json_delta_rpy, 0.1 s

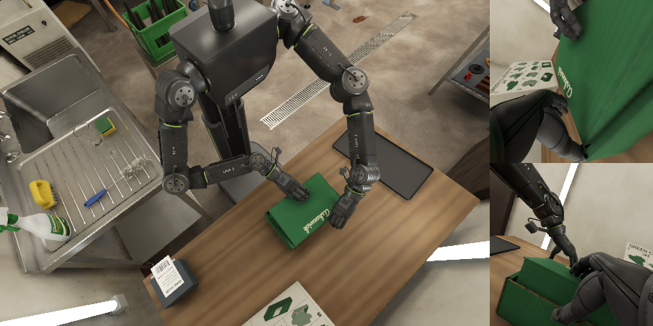R 457 -51 104, 43 37 -82, 90 -8 44, 64, tips 13 1 105, 18 77 105, 4 80 106, -10 81 102, -23 78 91. L 622 -11 65, 33 -1 -94, 4 100 0, 69, tips 12 1 104, 18 -80 106, 3 -80 105, -10 -80 102, -23 -79 90. Base. Camera 584 -332 945, -38 21 -90, 65 75 -10

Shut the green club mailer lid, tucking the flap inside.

{"right": {"position": {"x": -1.8, "y": 0.2, "z": -4.7}, "rotation": {"roll": 0.3, "pitch": 1.8, "yaw": 0.1}, "grip": 0.78}}
